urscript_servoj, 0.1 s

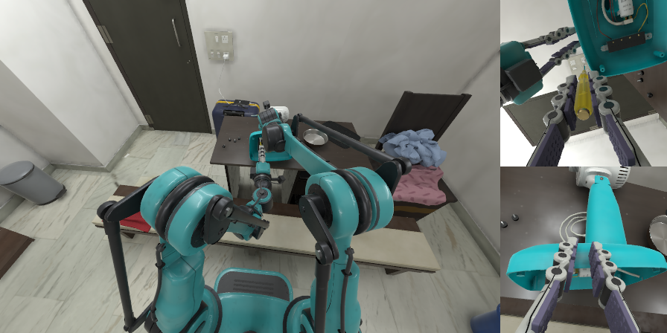R joints -17 30 112 -20 48 -154, 769 -22 213, 72 -5 -70, -4 -100 3, 17. L joints -30 25 157 -81 34 -10, 609 8 207, 99 6 -9, -9 5 -99, 14. Torso joints 14. Camera 50 7 766, 64 6 -77, 9 -100 0
servoj([-0.2948, 0.5237, 1.9593, -0.3482, 0.8323, -2.6822]) # right
rq_move(217) # right
servoj([-0.5230, 0.4321, 2.7479, -1.4216, 0.5921, -0.1805]) # left
rq_move(223) # left
set_torso([0.014])

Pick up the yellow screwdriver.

servoj([-0.2931, 0.5285, 1.9612, -0.3388, 0.8361, -2.6847]) # right
servoj([-0.5372, 0.4597, 2.7520, -1.4169, 0.6251, -0.4882]) # left
rq_move(255) # left
